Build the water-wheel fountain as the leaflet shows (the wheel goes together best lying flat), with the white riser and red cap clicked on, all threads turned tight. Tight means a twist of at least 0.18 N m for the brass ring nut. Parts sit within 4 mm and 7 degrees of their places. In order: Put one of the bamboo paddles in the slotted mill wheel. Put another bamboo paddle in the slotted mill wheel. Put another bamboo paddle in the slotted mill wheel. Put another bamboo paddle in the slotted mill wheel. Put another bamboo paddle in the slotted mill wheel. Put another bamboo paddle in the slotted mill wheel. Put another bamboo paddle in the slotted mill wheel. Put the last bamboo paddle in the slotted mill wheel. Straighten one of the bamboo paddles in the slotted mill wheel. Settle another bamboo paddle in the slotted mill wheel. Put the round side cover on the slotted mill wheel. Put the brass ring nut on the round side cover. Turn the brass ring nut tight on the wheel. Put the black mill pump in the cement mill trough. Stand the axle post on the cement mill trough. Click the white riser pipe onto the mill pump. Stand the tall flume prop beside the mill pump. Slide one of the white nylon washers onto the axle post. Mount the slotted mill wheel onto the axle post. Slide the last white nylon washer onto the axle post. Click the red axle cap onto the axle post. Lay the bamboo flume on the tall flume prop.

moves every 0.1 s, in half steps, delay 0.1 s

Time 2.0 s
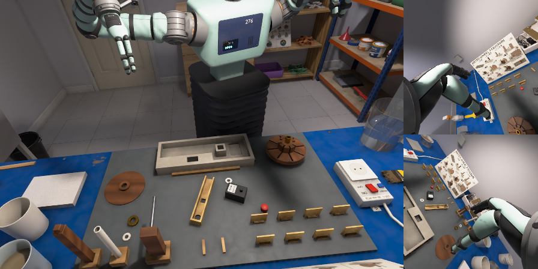C541 R446555391500600500536500407081t513490603i518589604m503590605e396546462 L553526370500600500464500593080t513510603i518411604m503411605e591507446

B504506491
B511516475
L509498502 B518526458
B524534446
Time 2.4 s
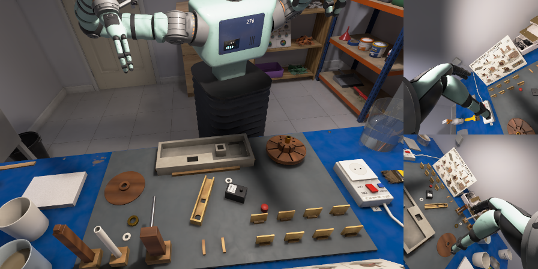C541 R445555395501600500531500405081t513490603i518589604m503590605e398545465 L550525368501600500469501595080t513510603i518411604m503411605e593507443

B528538440
B528538440
B525534446
B519526459
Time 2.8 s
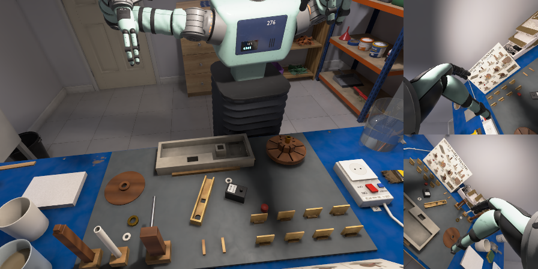C541 R450554403500600500514500401081t513490603i518589604m503590605e413545482 L548526359500600500486500599080t513510603i518411604m503411605e601507426

B511515476
hold
hold
hold
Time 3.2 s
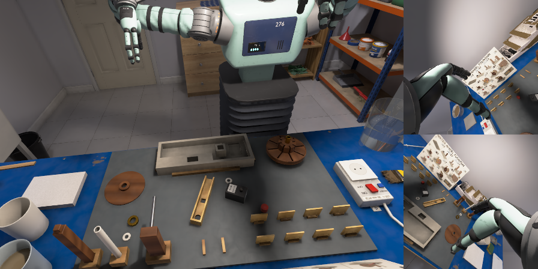C541 R449554406500600500508500400081t513490603i518589604m503590605e421546489 L545525356500600500492500600080t513510603i518411604m503411605e603507417

hold
hold
hold
hold
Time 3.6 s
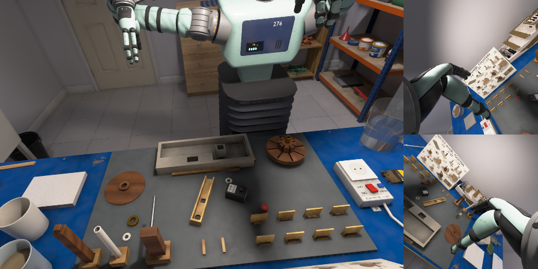C541 R449554406500600500508500400081t513490603i518589604m503590605e421545489 L545525356500600500492500600080t513510603i518411604m503411605e603507417

hold
hold
hold
Re498508493
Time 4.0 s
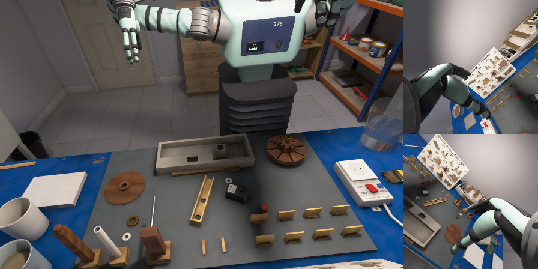C541 R448554407500600500508500400081t513490603i518589604m503590605e421546489 L544525356500600500492500600080t513510603i518411604m503411605e603507417

Re494524479
Re492534472
Re493538468
Re494538466
